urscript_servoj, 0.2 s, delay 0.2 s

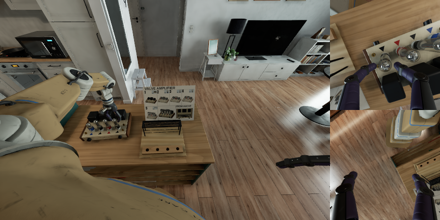R joints 130 39 -104 122 -83 32 81, 319 -257 1278, 0 0 -100, 0 100 0, 126, tips 0 -74 146, 0 74 147. L joints 78 48 -127 37 -61 31 12, 344 586 978, -14 -5 -99, -27 96 -1, 40, tips 0 29 147, 0 -28 147. Torso joints 713. Base. Head 29 46. Camera 86 40 1584, 61 33 -72, 48 -88 0
servoj([2.2712, 0.6789, -1.8233, 2.1314, -1.4559, 0.5612, 1.4177]) # right
rq_move(0) # right
set_thumb([0.000, -0.074, 0.146]) # right
set_index([0.000, 0.074, 0.147]) # right
servoj([1.3624, 0.8414, -2.2106, 0.6443, -1.0677, 0.5487, 0.2167]) # left
rq_move(174) # left
set_thumb([0.000, 0.029, 0.147]) # left
set_index([0.000, -0.028, 0.147]) # left
set_torso([0.713])
set_base([0.000, 0.000, 0.0000])
set_head([0.4992, 0.8010])

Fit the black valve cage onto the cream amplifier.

servoj([2.2716, 0.6805, -1.8233, 2.1328, -1.4561, 0.5611, 1.4175]) # right
servoj([1.5330, 0.9338, -2.1553, 0.8802, -1.1977, 0.3979, 0.1952]) # left
rq_move(76) # left
set_thumb([0.000, 0.053, 0.146]) # left
set_index([0.000, -0.052, 0.146]) # left
set_base([0.000, 0.000, -0.0001])
